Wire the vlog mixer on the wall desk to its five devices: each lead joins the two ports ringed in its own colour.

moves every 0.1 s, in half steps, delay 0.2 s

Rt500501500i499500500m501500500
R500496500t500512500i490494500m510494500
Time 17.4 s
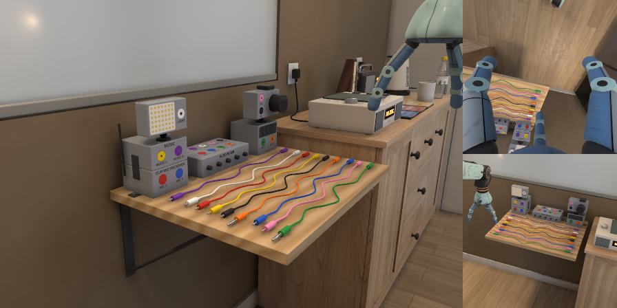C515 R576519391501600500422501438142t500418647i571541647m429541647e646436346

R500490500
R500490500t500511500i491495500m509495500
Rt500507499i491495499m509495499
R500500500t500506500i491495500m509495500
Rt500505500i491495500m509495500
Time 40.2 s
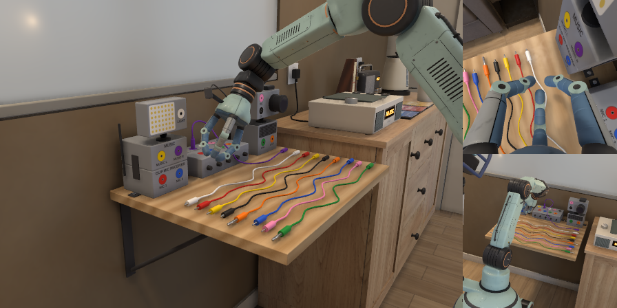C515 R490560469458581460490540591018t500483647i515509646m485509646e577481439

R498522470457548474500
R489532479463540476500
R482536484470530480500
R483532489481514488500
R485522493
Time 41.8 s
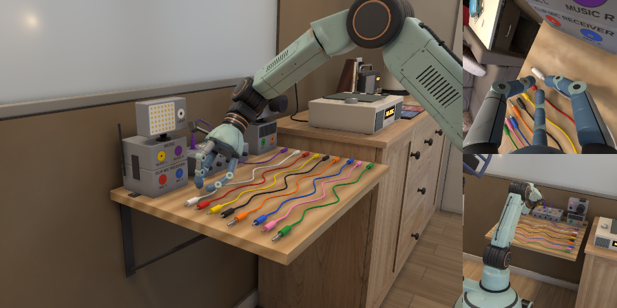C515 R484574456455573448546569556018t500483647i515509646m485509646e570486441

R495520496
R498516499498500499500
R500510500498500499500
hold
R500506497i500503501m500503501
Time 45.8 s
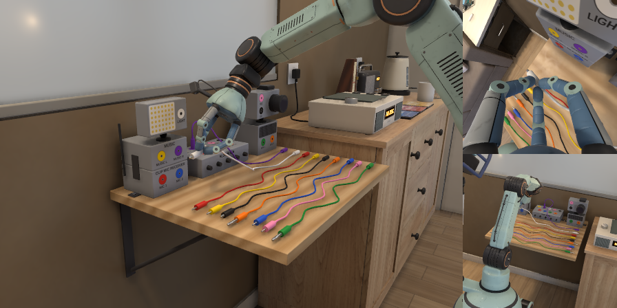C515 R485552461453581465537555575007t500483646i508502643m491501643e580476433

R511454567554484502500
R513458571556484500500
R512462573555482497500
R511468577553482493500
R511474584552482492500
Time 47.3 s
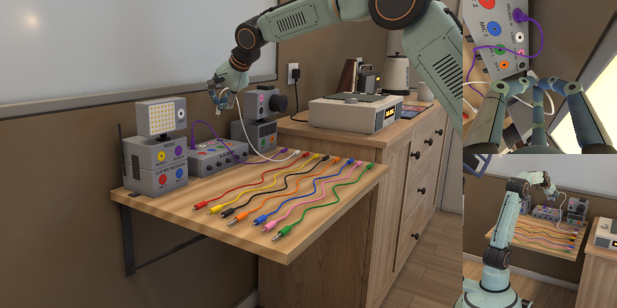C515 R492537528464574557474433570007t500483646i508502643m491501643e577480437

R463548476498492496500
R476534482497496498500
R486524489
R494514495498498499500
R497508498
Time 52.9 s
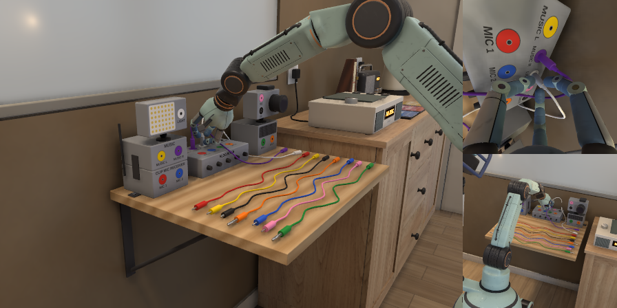C515 R480560524460572556455431557018t500483647i515508647m485508647e570486439

R520482422460526512500i497500499
R518500415445538516500i495500499m502500499
R516510414438540515500i496500499
R516514414433540514500
R515518415431540510500
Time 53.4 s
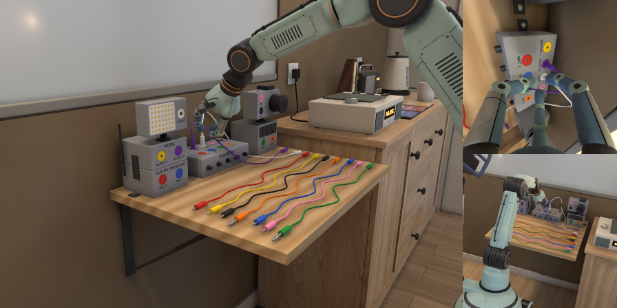C515 R485554508461580546471442576021t500483647i518509648m485508647e577477432

R514520417430540509500
R514522420430538506500
R516522424429536503500
R515526425429534501500
R514526430429532501500
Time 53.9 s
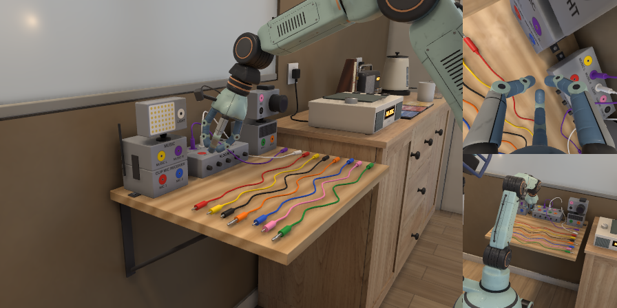C515 R490559481462592501514505599019t500483647i515509647m485509647e580476432

R512526436431530497500
R507526445440524496500
R502528451452516496500
R499528456465510496500
R494524468478504496500
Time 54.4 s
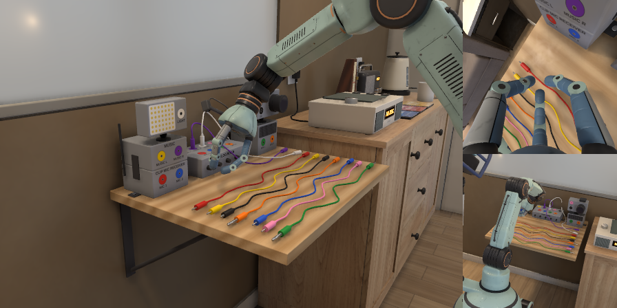C515 R493565463457581461539556574019t500483647i515509647m485509647e579478436

R493518482490500497500
R495510494
R497506498500498500500
R498504499
hold
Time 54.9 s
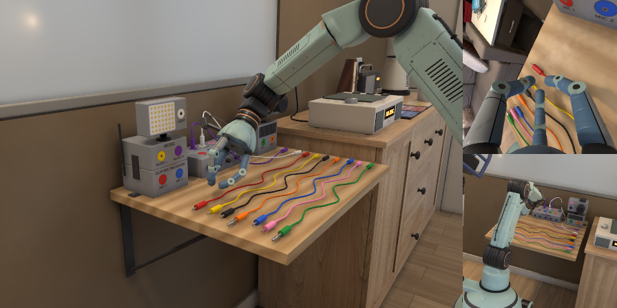C515 R492570454456572446545570556019t500483647i515509647m485509647e575482439

hold
R493506492500498500500
R484516485502496501500
R477522480503494500500
R479524478503494500500
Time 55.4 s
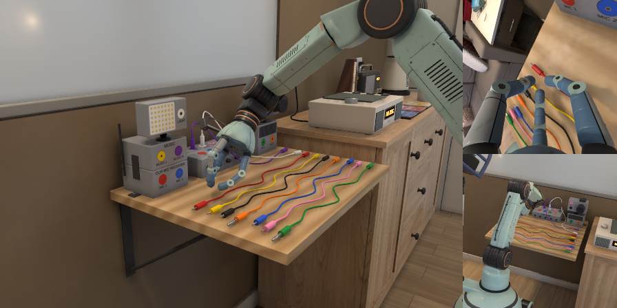C515 R491572453457572445544569557019t500483647i515509647m485509647e574482439

R486524482500494500500
R491524488498496499500
R495522494
R498518499498500499500
R500512500m500501500
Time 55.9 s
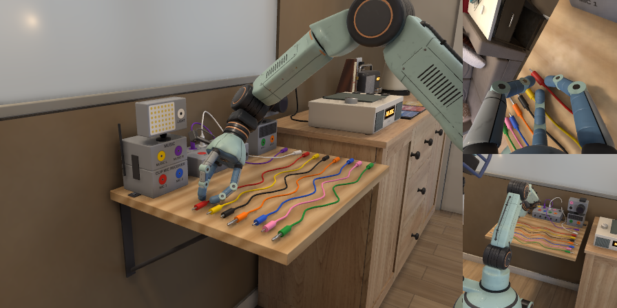C515 R486578448461573444541569560019t500483647i515509647m485509647e570486440

hold
Ri500504501m500505501
Ri501505502
Ri492499500m508499500
Ri487496493m513496493
hold
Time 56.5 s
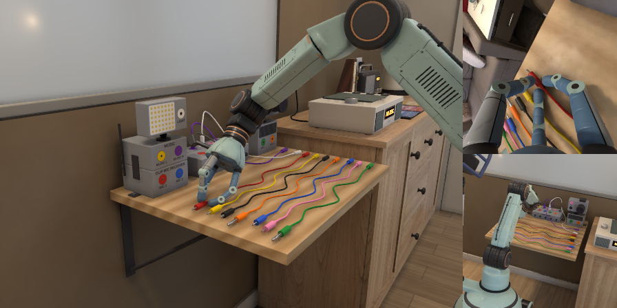C515 R486580448461572443542569559015t500483647i514505646m486505645e569487440

Ri493499496m507499496
Ri494501498m506501498
Rt500500499
Ri495501498m505501498
hold
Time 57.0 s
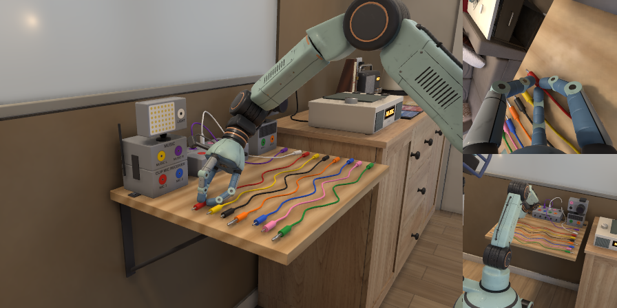C515 R486580448461572443542569559008t500483647i509503644m491503644e568488440

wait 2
R502490501
R503480502
R502470504
R502464504
R502460504
R502462504
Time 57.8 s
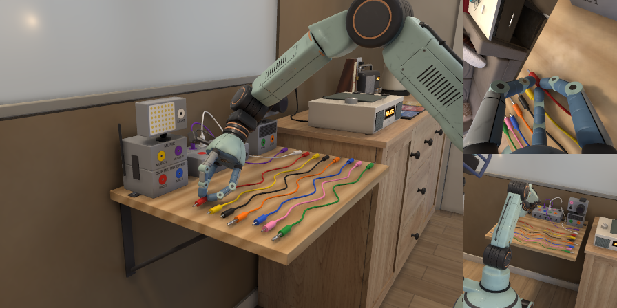C515 R487578448461573443542569559008t500483646i509503644m491504644e570486440

R503476502
hold
hold
hold
R502488501500510500500
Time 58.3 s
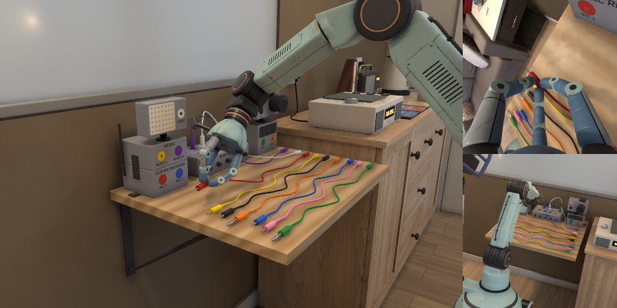C515 R487569449461573443542569559008t500483646i509504644m491504644e572483438

R503478502503522500500
R504476501503534500500
R502480497503544500500
R499484494503550500500
R496488492501554498500
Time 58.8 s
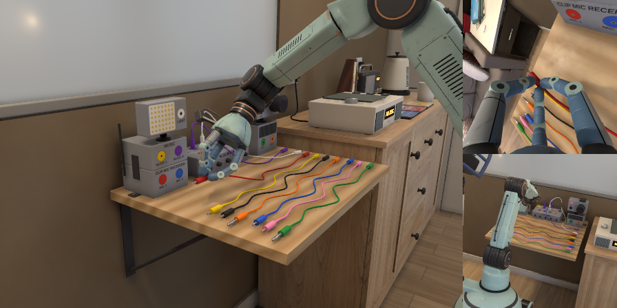C515 R488566449453573451550568553008t500483646i509504644m491504644e577478434

R492498491497554498500
R487508487496556499500
R487514487496556499500
R487516487496554499500
R485516491494554501500
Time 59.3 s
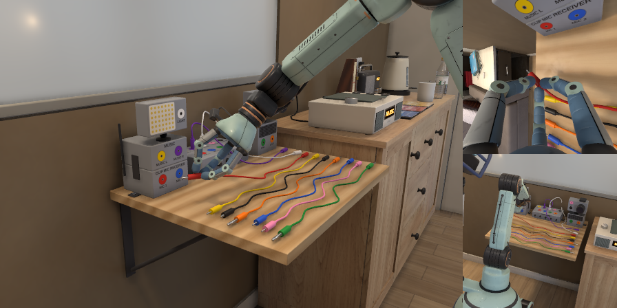C515 R485565448435574482572568517008t500483646i509504644m491504644e587470424

R485516493496556502500
R484514498498556503500
R482510504496552505500
R484508508498548506500
R487508507501544506500
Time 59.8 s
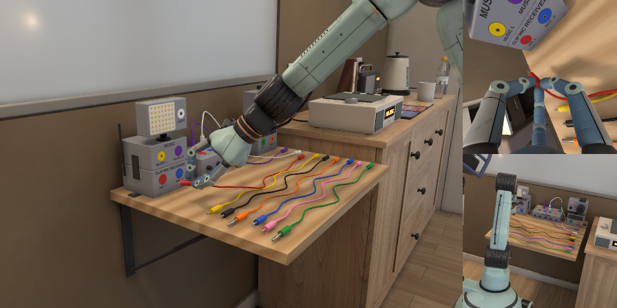C515 R480569447432572514568569476008t500483646i509504644m491504644e587468420

R485506506501536506500
R484506508499528504500
R484506511500516503500
R484506511502508501500
R489504507
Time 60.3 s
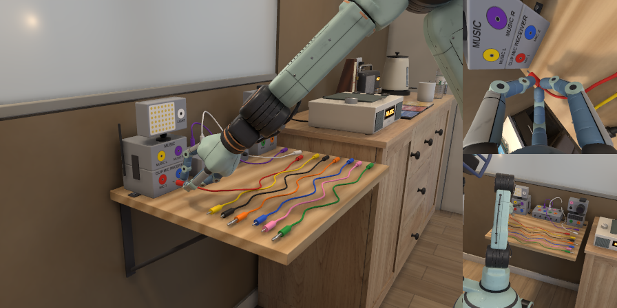C515 R476571450437569536553571454008t500483646i509504644m491504644e581471418

R495500504
R498500503
hold
hold
hold
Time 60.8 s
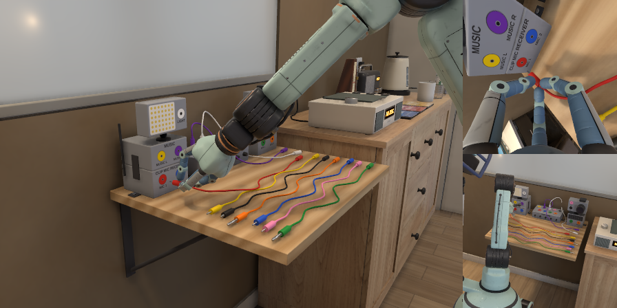C515 R474571451438569538552572453008t500483646i509504644m491504644e578472419

R494500505499502502500
R487500513498504503500
R486500515496506505500
R486498515496506505500
R487500510
R488502506499500502500
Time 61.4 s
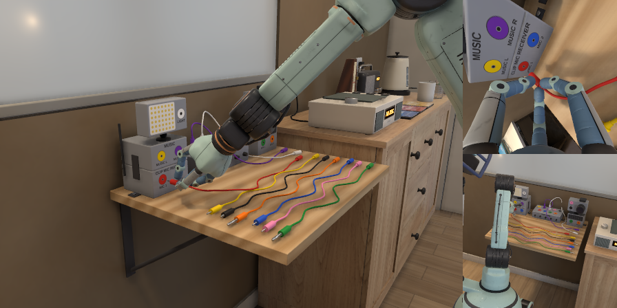C515 R472572453438568538550572452008t500483646i509504644m491504644e577473419

R489504504
R490504503499500502500
R492500504497500500500
R492496507496500502500
R491496508498500503500
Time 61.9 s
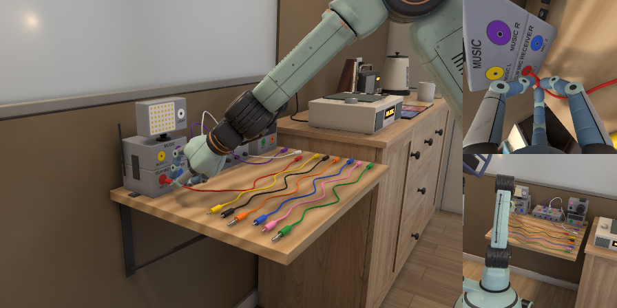C515 R469572456437568538547572449008t500483646i509504644m491504644e574475420

R491500508498500503500
R492500507
hold
hold
hold
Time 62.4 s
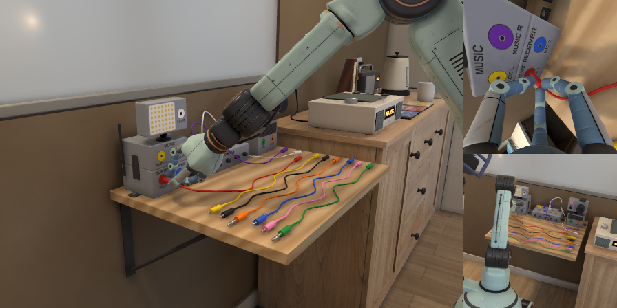C515 R467572457436568536546571447010t500483646i509505644m491506644e574476421

R494500505
R491500508
R490498510
R487498510
R486500512
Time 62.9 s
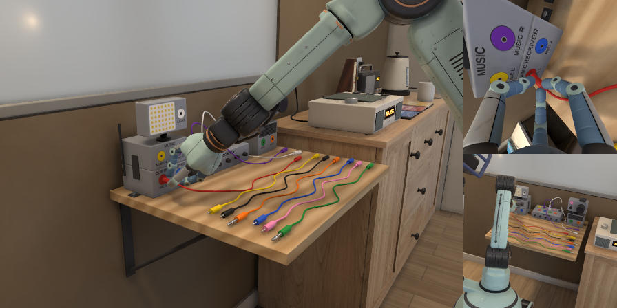C515 R467571457436568536546571447011t500483646i509507644m492507644e573476421

R486500512t500500501
R484500511
R483500512
hold
Ri496495498
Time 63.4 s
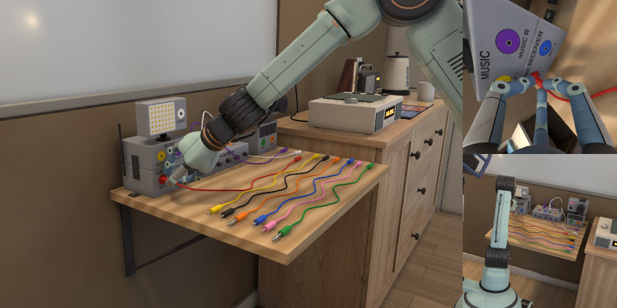C515 R465571458436568536546571447013t500483647i510509644m492510644e573476422

hold
hold
R494502505i506499503m493500504
R503498500500500500500i507499503m492500504
R517490491i508498504m491499505
R534484486501496498500i504499502m492498503
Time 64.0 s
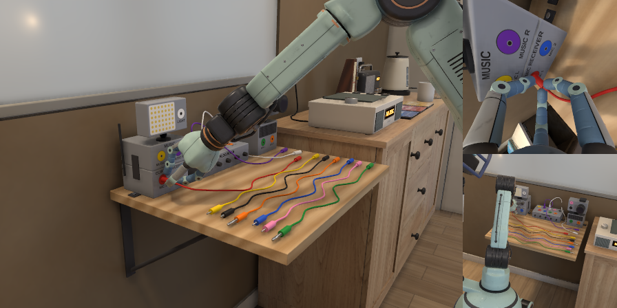C515 R465571458436568536546571447014t500483647i511509645m491510645e573476422

R555476494509486495500i499500500m499499500
R567476511520474487500
R560484526535460481500m503500498
R548492532543446477500
R540496533545440474500
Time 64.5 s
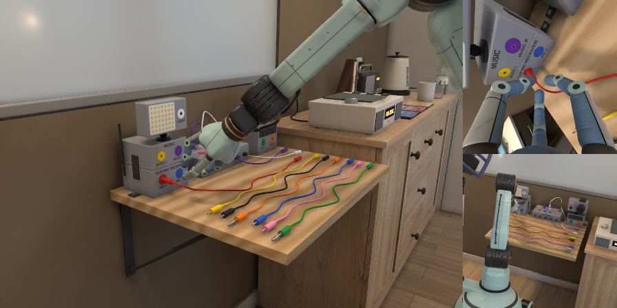C515 R478565458435568534557573463019t500483647i515508647m484509647e583470420

R537496534548440474500
R536498533547442475500
R534498534545442474500
R533498533545442474500
R534498534546440473500
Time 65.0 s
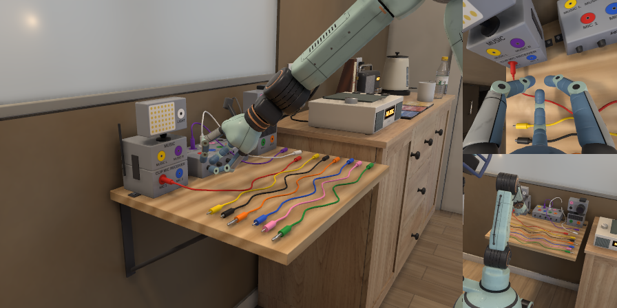C515 R488564466434570528575560526018t500483647i515508647m485508646e591467420

R533498533545440471500
R533498533543440470500
R533500533543440470500
R533498533543440467500
R531498532540440468500
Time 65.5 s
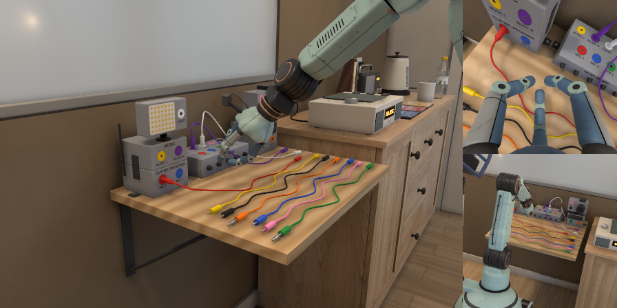C515 R497564475439576523554518582018t500483647i515508647m485508646e594466421

R533500533538440467500
R531500532537440465500
R531500532538438464500
R531502532535438464500
R530500530532440462500
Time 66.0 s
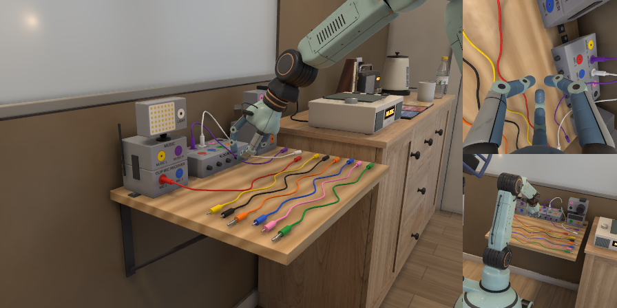C515 R507563485453586521490471595018t500483647i515508647m485508646e594467423

R528500529531440460500
R528502529529438459500
R530504530527438458500
R530502530524440456500
R528502529523440454500
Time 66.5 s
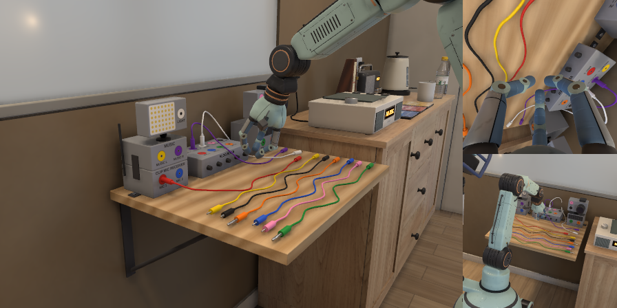C515 R516564494473593526428462559018t500483647i515508647m485508646e591468425

R528504529522440452500
R529504528518442451500
R529506528515442448500
R528506529514442445500
R526506528512444446500
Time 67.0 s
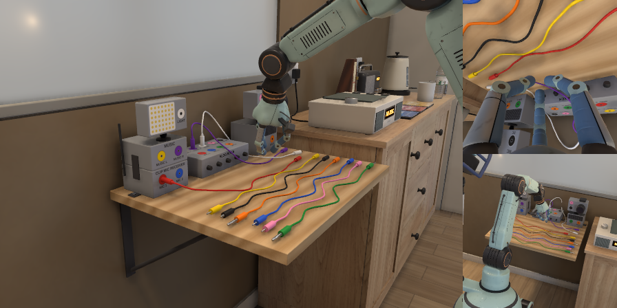C515 R524565502495594534401492508018t500483647i515508647m485508646e587471428

R528506526510446445500
R529508528508448441500
R526508528505454441500
R528510529503460447500
R530514530501470456500
